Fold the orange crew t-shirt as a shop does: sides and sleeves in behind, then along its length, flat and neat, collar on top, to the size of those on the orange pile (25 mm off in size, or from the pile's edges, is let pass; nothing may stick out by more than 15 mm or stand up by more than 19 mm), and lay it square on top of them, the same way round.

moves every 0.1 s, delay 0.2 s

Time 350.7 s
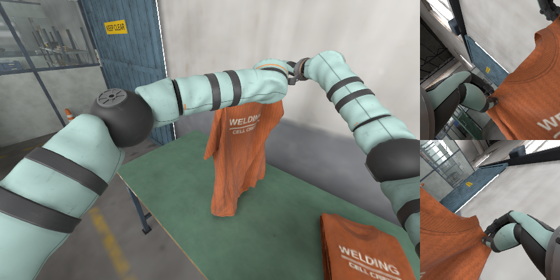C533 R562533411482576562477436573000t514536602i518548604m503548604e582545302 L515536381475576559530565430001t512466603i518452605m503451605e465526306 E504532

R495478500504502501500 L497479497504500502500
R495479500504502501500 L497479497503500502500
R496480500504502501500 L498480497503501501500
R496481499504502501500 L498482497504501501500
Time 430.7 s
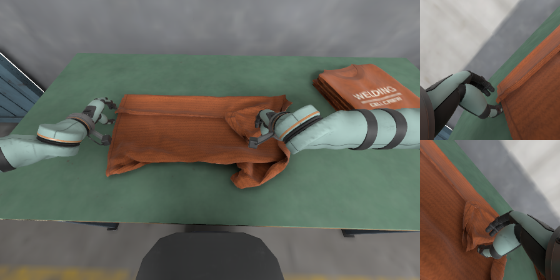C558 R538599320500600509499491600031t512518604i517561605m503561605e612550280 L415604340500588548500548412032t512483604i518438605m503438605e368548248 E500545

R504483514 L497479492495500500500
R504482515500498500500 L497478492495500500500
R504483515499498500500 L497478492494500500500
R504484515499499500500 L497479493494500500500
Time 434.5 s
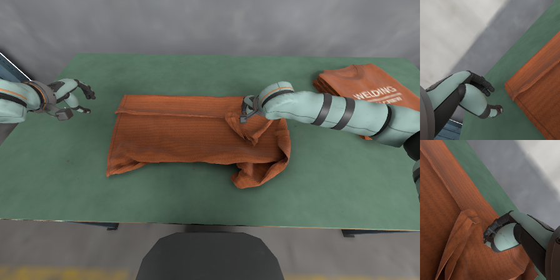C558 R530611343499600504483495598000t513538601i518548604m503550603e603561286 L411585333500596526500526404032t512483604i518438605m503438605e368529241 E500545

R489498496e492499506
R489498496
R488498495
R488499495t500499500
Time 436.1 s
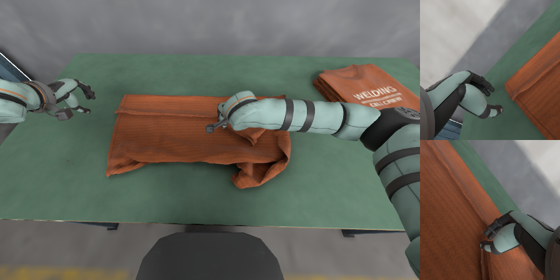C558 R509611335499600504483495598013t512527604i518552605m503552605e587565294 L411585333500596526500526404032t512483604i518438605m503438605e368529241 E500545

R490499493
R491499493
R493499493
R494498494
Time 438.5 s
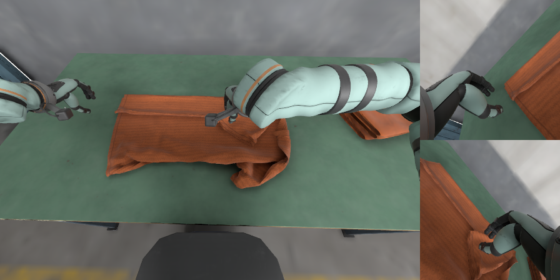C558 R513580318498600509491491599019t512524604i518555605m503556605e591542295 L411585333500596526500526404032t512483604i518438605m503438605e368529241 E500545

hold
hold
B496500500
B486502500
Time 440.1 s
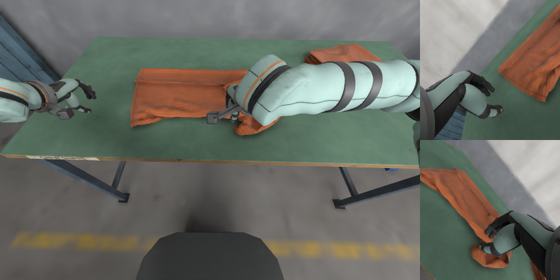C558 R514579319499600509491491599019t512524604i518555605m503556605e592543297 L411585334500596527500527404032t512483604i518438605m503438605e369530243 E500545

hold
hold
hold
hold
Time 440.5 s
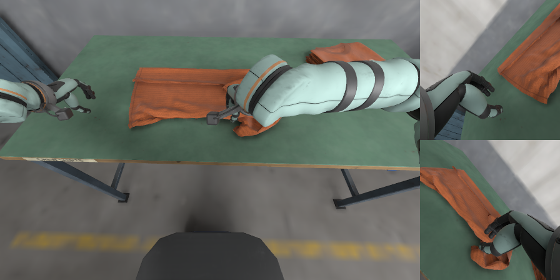C558 R513579318498600508491491599019t512524604i518555605m503556605e591542294 L411584333500596526500526404032t512483604i518438605m503438605e368529240 E500545

hold
hold
hold
R502500498501499500500t500499500i500501500m500501500 L502499498500500500500
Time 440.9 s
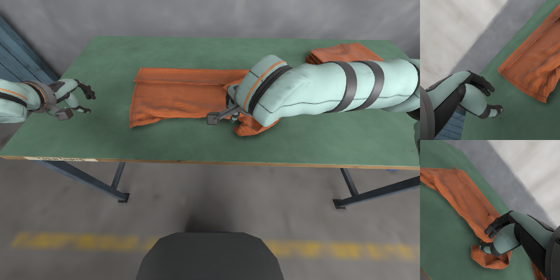C558 R513579318498600508491492599019t512524604i518555605m503556605e591542294 L411585333500597526500526403032t512483604i518438605m503438605e368529241 E500545

R502502499501498500500t500498500i500502500 L504501497499500500500
R503505500501498500500 L506504497
R505507501502498500500t501498500i500502500m500502500 L508506498499500500500
R506510502502497501500 L510508497498500500500
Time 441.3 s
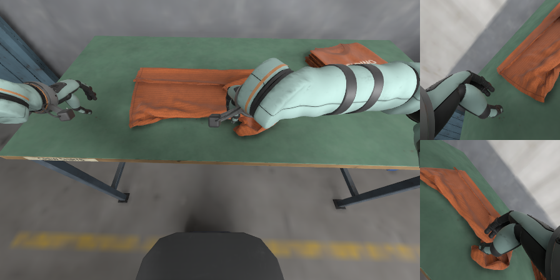C558 R514581319498600509489490599022t512522604i518557605m503557605e592544294 L413586333500597525500525403032t512483604i518438605m503438605e368530242 E500545

R507512502501497501500t500498500i500501500m500502500 L512509496t500501500
R508514502501498500500i500501500 L514511495499500500500
R508515503502498500500t500498500i500502500m500501500 L515512495499500500500
R508516503502498500500 L514512496499500500500
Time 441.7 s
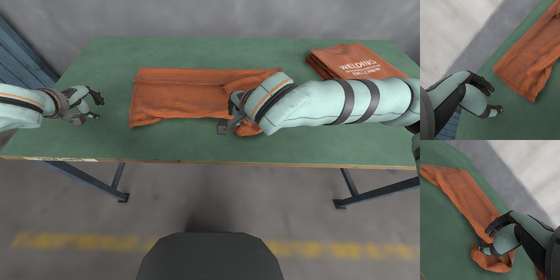C558 R517588320498599512484488598026t513520604i518558605m503559605e596550292 L418592331500597523500523403032t512483604i518438605m503438605e368534245 E500545

R508516503501497500500t500498500m500502500 L515513496499500500500
R508516503501497500500i500501500 L515513495498500500500
R508516503502498501500t500498500i500501500 L514512495
R507514503502498501500i500501500 L513511495499500500500
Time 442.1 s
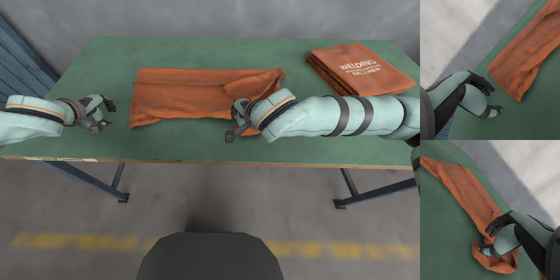C558 R520594322497599513481487597029t512519604i518560605m503560605e601557288 L423597330500598521500521402033t512483604i518438605m503438605e369540250 E500545

R506513502501498500500t500498500i500502500m500501500 L512510496499500500500i500499500m500499500
R506511502501498500500 L511509497499500500500
R505509501502497500500m500502500 L509507497499501500500
R503506500502497500500i500501500 L506504497498501500500
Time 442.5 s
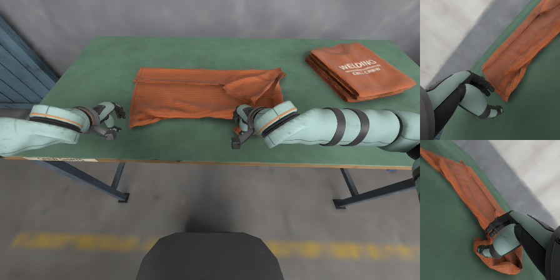C558 R523601324496599515478485596032t512517604i518562605m503561605e604561285 L429602329500598519500519402033t512483604i518438605m503438605e370545254 E500545

R502503500501498501500 L504502498
L502500499
L501499499
hold
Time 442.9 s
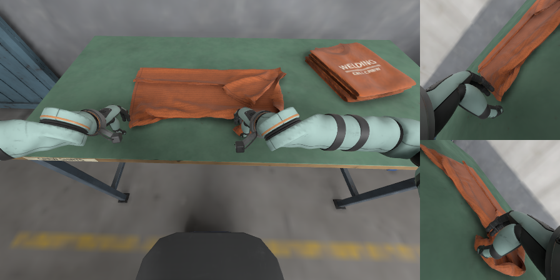C558 R523603324495598517475483595033t512517604i518563605m503563605e606563283 L430604328500598517499517402034t512483604i518437605m503437605e370547255 E500545

hold
R500500499499501499500 L500499500498499500500
R500501501497501499500 L500501502497498500500
R500503503496501499500 L500503504496498500500
R501505503497502499500 L501504505496498500500
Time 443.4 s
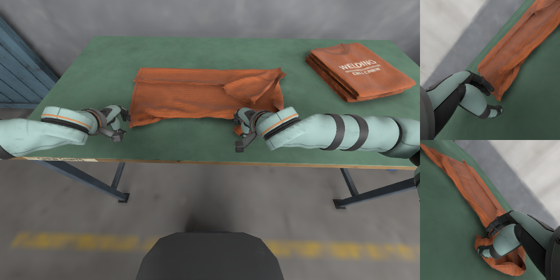C558 R523604324496599514476485596034t512517604i518563605m503563605e605563284 L430605329500599515501515401034t512483604i518437605m503437605e371547256 E500545

R501506504497502499500 L500505506496498500500
R500507505496502499500 L500506507497498500500i500501500m500501500
R500507504496502499500 L500507508497498500500
R500507504497502499500 L500507508496498500500
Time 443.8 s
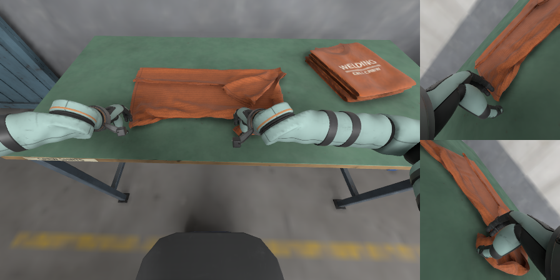C558 R523607326498600509478491597034t512517604i518563605m503563605e603563285 L430608331500600509504509400033t512483604i518437605m503437605e372550260 E500545

R500506505497502499500 L500506507496498500500
R500505504497502500500 L500504506497498500500t500499500
R500503502497502500500 L499502504497498501500
R501501501497502499500 L500501502497498500500
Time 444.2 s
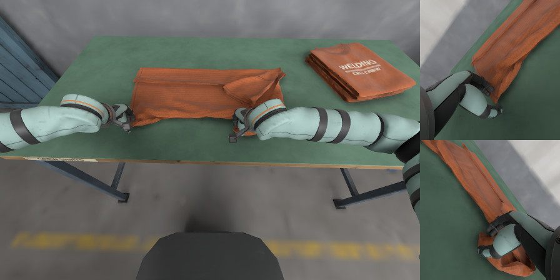C558 R523610328499600504481496598034t512517604i518563605m503563605e601564286 L430611335500600503507503400033t512483604i518438605m503438605e374552263 E500545

R501500500498501499500 L501500500498499500500
hold
R500498499
hold
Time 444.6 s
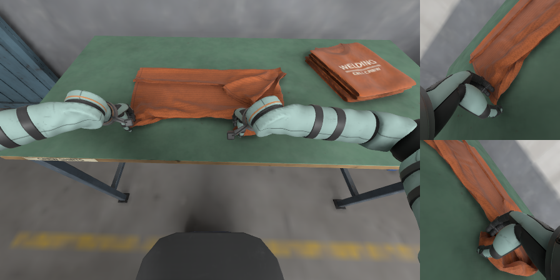C558 R523611329500600500483500598034t512517604i518563605m503563605e600564287 L430612335500600500508500400032t512483604i518438605m503438605e375553265 E500545

hold
R501500499 L500500499
R501504499 L500502499
R500506499 L501504499
R500506499 L501505499
L500504499
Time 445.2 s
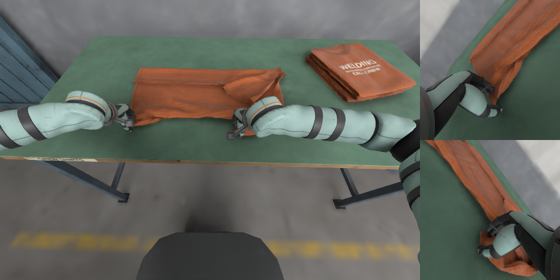C558 R523613329500600501483500598034t512517604i518563605m503563605e600565286 L430614335500600500508500400032t512483604i518438605m503438605e375553265 E500545

L500504499
R500500500 L500503499
R500501500 L500502499m501499501
R500501500
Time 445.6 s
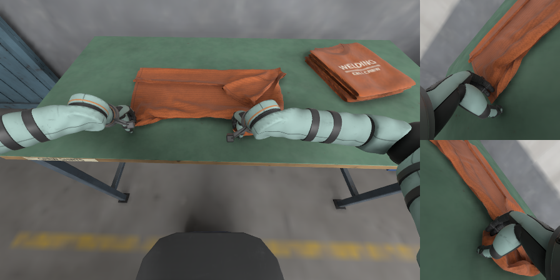C558 R523614329500600501483499599034t512517604i518563605m503563605e600566287 L430614336499600501508501400031t512483604i518439605m503439605e375554265 E500545

R500501499
R500501499 Li499498501m500498501
hold
Rt501499500
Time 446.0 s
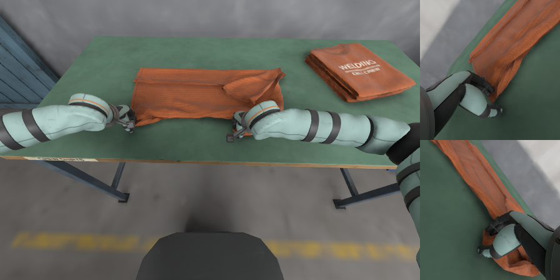C558 R523615330500600501483499598033t512517604i518563605m504563605e600567287 L430614336499600501508501400031t512483604i517439605m504439605e375554265 E500545

Rm501501500 L500502499m500498501
Li500498500
Lm500497501
Rt501498500 Li500497500
Rm500500501
Rt501499501m500501501 Li500498501m500498501
Rt500501500i500499500 L500501499t500497500i500501500m500501500
Rt500507499i500496499m500499499 Lt501492498i500505499m500502499
Rt501514497i500491498m500496499 L500502499t500497500i500502500m500501500
Rt501517496i500490498m500495499 Lt500501500i501500500
R500501499t501512498 Lt500502501i500500501
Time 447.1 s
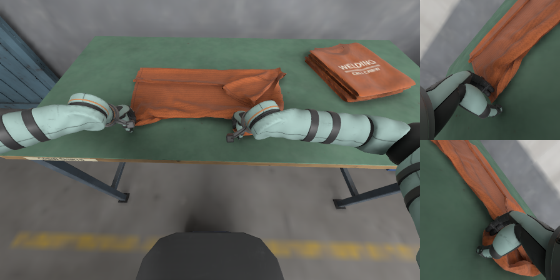C558 R523615329500600501483499598031t513518604i518560605m504562605e600566286 L430614336499600501508501400026t513479604i517440605m504440605e375554265 E500545

Rt500509498i500494499m500496500 Lt500495499i500503499m500501500
Rt500503500m500497500 L501502499t500498500i500501500m500500501
Rt500499501i500499501m500498501 L501502499t500492499i500505499m500503500
Rt499496502i500501501 Lt500500501i500500501m500500501
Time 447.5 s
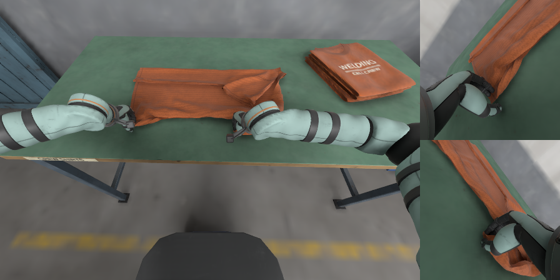C558 R523615329500600501483499598008t514533601i518551603m504556603e600567286 L430614336499600501508501400024t513478604i518441605m504441605e376554265 E500545

R500501499t499495502i500502502 Lt500504501m500500501
Rm500500501 Li500498501
Rt500496501 Lt500502500i500500501m500501501
Ri500502501 L500503499
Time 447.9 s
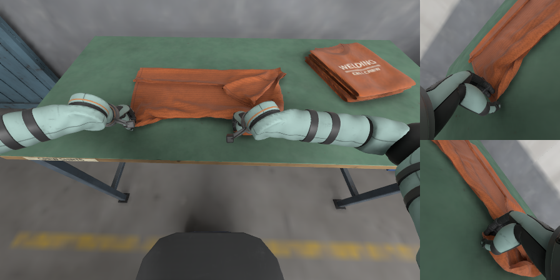C558 R523615329500600501483499598010t513531603i518551604m504555604e600567286 L430614336499600501508501400022t513477605i518443605m504442605e376554265 E500545

Rt500495501i500504501m500501501
R500501499t500493501i500506501m499503501 Lm500501500
Rt499493501
Rt499493501i500506500
Rt499495501m500501501 Li501501500m499501500
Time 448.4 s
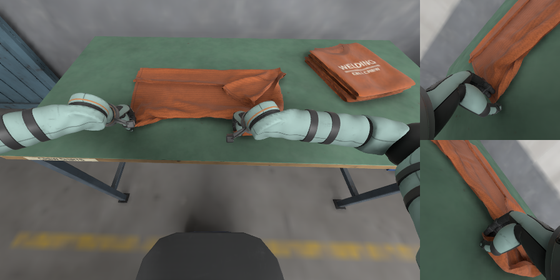C558 R523615330500600501483499598017t513525604i518554605m503556604e600567287 L430614337499600501508501400022t513478604i518444606m504443605e375554266 E500545

Lt500498500i500503500m500501500
R501501499t500499501m500502501 L501502498t500492498i500506498m500503499
Rt500506499i500495499m501500500 L501502498t500498500i500503499m500501500
R500500499t501512497i500491498m500498499 Lt500501500i500501500
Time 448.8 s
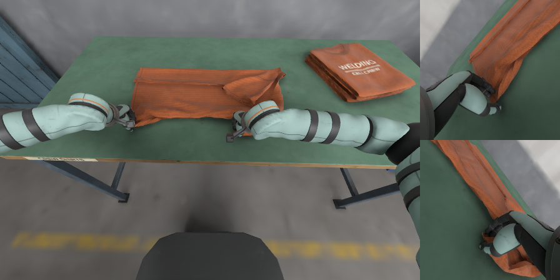C558 R523615330500600501483499599020t513524604i518558605m503555604e600567287 L430614337499600501508501400021t513477604i518445606m503444605e376554265 E500545

L501502499t500501500
Rt501512496i500493498m500496499 Lt501493498i500504499m500502500
R501500499i500495499 Lt501486496i500507498m500503499
Rm500497500 Lt501486496i500508497m500504499
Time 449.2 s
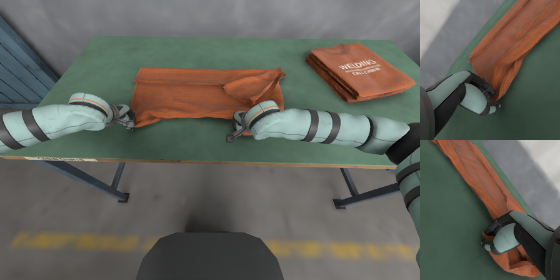C558 R523615329500600501483500599006t514534602i518550603m503554603e600567286 L430614336499600501508501400016t513475604i518448605m503446604e376554265 E500545

R500500499 L500502498
Rt500501500i499498500 L500502498t500495499i500504499
R500501499t500499501i500499500m500501501 Lt500499500i500502500
Rt499497502i500500501 Lt500501501i500501501m500500501
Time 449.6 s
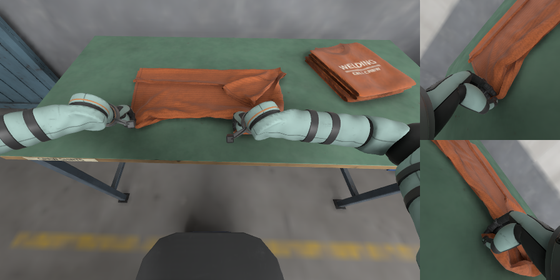C558 R523615329500600501483499598001t514536601i517549603m504550603e600567286 L430615336499600501508501400002t514465602i518452603m503450603e376554265 E500545

Rt499496502i500501501 Lt500502501i500500501
Rt499496502i500502501m500502502 Lt499503501
Rt500496501 Lt499503501i500499501m500499501
Rt500494502i500504502m500503502 L500503499t499505502i500497501m500498501
Rt500496501i500503501 Lt500501501i500498501m500499501
Rt500503500i500499500m500501501 Lt501494498i500502499m500501500
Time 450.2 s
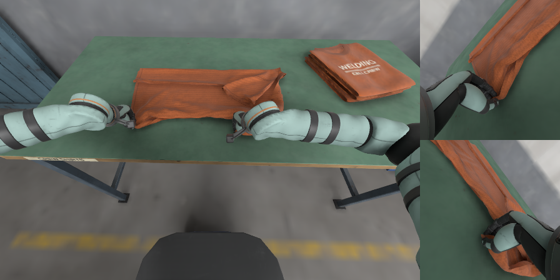C558 R523615330500600501483499598005t513533603i518549604m504551604e600567287 L430614337500600501508501400005t513469603i518453604m503450604e376554266 E500545

R500501500t501510497i500495498m500498500 Lt501487496i499506498m500503500
Rt501512496i500493498m500497499 Lt501490497i499505499
Rt501511496i500493498m500497499 L500502499t501490496i499506498m500502499
Lt501489496i500507498m500502500
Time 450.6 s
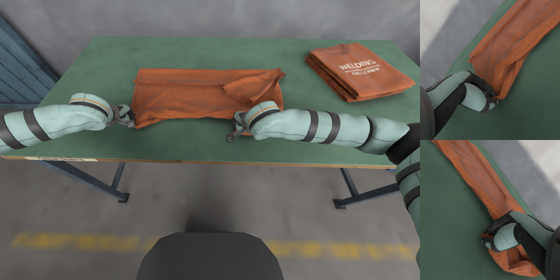C558 R523615330500600501483499598000t514536603i518548604m504550604e600567286 L430614337500600501508501400001t513467603i517454604m503452604e376554266 E500545

R500501498t501510496 Lt501488495m500503499
Rm500497500
R500501499
Ri499493498 L501502499i499507497
Ri499493497
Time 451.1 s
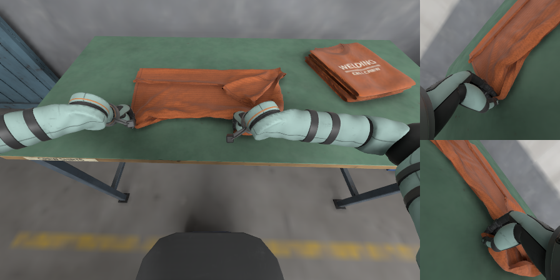C558 R523615329500600501483499598000t514536603i518548604m503549604e600567286 L430614337500600501508501400000t513466603i518455604m503453603e376554266 E500545

Rt501511495 Lt501488495
Rm500497499
R500502499
hold
Rt501511496
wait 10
R501500499499500500500 L499500499
R502497498498500500500 L499498499499499500500
R502493498497500500500 L500496499
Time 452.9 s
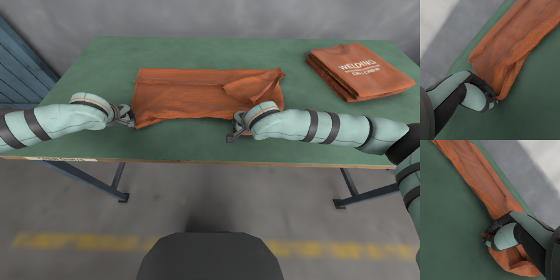C558 R523615329500600501483499598000t513536603i517548604m503548604e600567287 L430614337500600500508500400000t512466603i517455604m503453603e376554266 E500545

R502489497 L500493499500500500500
R503486496498500500500i500492497 L499490498t502488496
R504485495498500500500 L499489498
R504485495498500500500 L499489499
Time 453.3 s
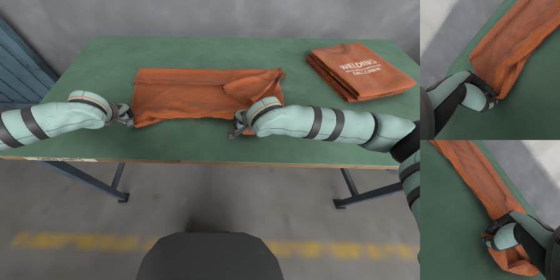C558 R524612328500600497483503598000t513537603i517548604m503548604e601563286 L429613336500600500509500400000t512466603i517455604m503454603e375553265 E500545

R505486496498501499500 L499490499i500508497
R506486496497501499500 L499491500499500500500t502488495i500509497m501502500
R505486495497501500500 L499491500
R506485494497501500500 L498491500499501500500
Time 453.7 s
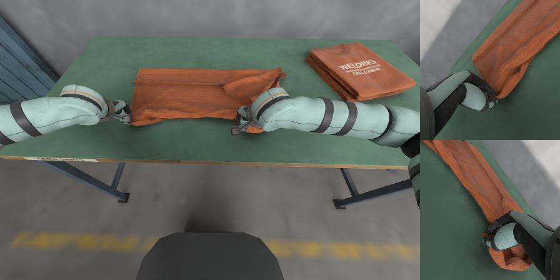C558 R526605326501600493484507598000t513537603i518548604m503548604e602559286 L429608336500600499509499400000t513465603i517454604m503453604e375551264 E500545

R507484494497501499500 L497491500498501500500m500502499
R508483493497501499500 L497490501
R509483492497502500500 L497490501499501500500m500502499
R509483492497502500500 L497491501499501500500
